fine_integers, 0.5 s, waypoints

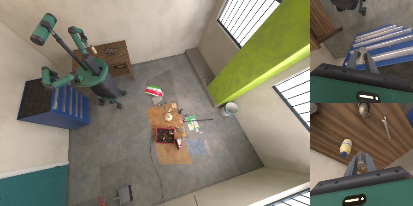R 313 -580 1062, 27 -5 -96, 20 98 0, 26. L 415 227 1063, 21 -1 -98, 9 100 0, 26. Base. Camera -1244 903 2402, 7 -37 -92, -98 -17 -1
31302,-58014,106237,2936,28469,-380,2580,41476,22693,106282,1288,29294,-86,2559,0,0,0

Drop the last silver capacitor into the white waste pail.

31204,-57901,106359,2932,28439,-402,0,41383,22806,106301,1285,29289,-97,0,3385,11160,3282
